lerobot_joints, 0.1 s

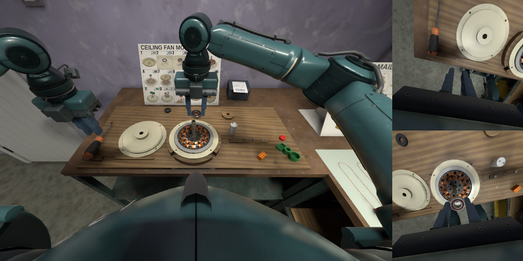R joints 92 13 -78 90 93 -102 78, 440 0 186, -1 0 -100, -2 -100 0, 34. L joints 126 71 -116 122 103 -91 49, 366 303 175, 1 0 -100, 0 -100 0, 18. Torso joints 386. Base. Head 0 48. Camera 108 0 462, 67 0 -74, 0 -100 0
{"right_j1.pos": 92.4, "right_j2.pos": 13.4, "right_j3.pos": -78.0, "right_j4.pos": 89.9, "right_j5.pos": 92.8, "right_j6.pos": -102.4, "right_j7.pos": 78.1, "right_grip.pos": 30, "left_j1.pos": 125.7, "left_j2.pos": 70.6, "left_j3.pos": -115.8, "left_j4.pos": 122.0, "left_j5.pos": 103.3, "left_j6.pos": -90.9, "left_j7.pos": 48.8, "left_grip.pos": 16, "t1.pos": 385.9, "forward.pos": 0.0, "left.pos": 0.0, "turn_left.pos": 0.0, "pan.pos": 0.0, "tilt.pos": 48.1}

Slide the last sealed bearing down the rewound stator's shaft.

{"right_j1.pos": 92.1, "right_j2.pos": 11.8, "right_j3.pos": -78.4, "right_j4.pos": 88.0, "right_j5.pos": 91.8, "right_j6.pos": -101.7, "right_j7.pos": 77.6, "right_grip.pos": 20, "left_j1.pos": 125.7, "left_j2.pos": 70.6, "left_j3.pos": -115.8, "left_j4.pos": 122.0, "left_j5.pos": 103.3, "left_j6.pos": -90.9, "left_j7.pos": 48.8, "left_grip.pos": 16, "t1.pos": 385.9, "forward.pos": 0.2, "left.pos": -0.2, "turn_left.pos": 0.0, "pan.pos": -0.1, "tilt.pos": 48.0}
